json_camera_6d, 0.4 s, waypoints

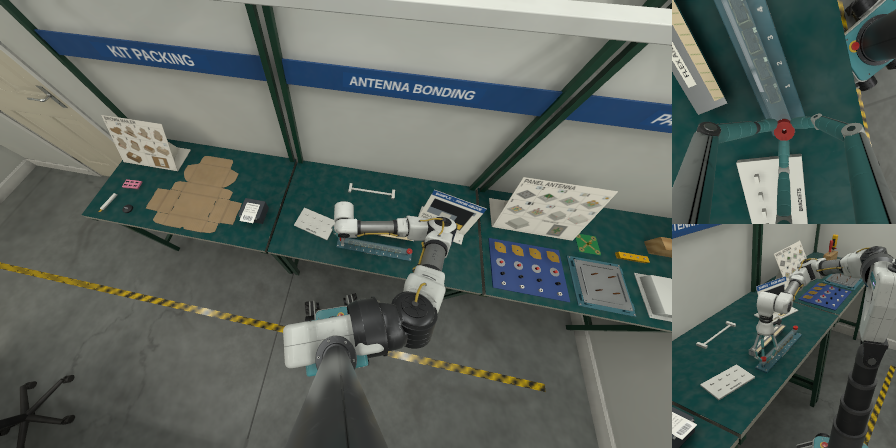R 33 76 1171, 0 42 91, -88 43 -20, 20, tips 0 -16 198, 15 7 199, -14 8 199. Base. Camera 1159, 0 -41 -91
{"arm": {"position": [0.033, 0.076, 1.171], "rotation": [0.475, 0.800, -0.368, -0.880, 0.432, -0.197], "gripper": 0.020, "thumb": [0.000, -0.016, 0.198], "index": [0.015, 0.007, 0.199], "middle": [-0.014, 0.008, 0.199]}, "base": [0.000, 0.000, 0.000]}

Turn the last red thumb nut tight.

{"arm": {"position": [0.032, 0.075, 1.169], "rotation": [-0.545, 0.763, -0.349, -0.839, -0.494, 0.230], "gripper": 0.035, "thumb": [0.000, 0.013, 0.186], "index": [-0.026, -0.010, 0.178], "middle": [0.025, -0.016, 0.176]}, "base": [0.000, 0.000, 0.000]}
